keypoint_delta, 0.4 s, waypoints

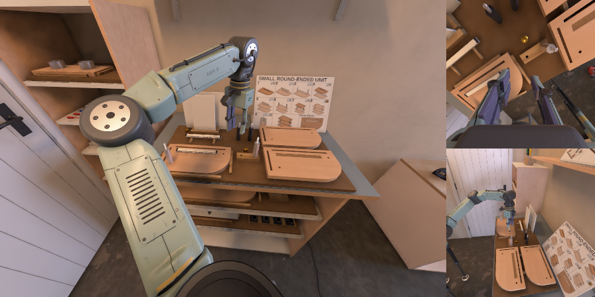R 52 304 491, 0 100 0, 78 0 -62, 40. Base. Head 5 40. Camera 487, 0 64 77, 100 0 0

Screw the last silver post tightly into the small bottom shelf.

R584522500488500471512500529 B500500500
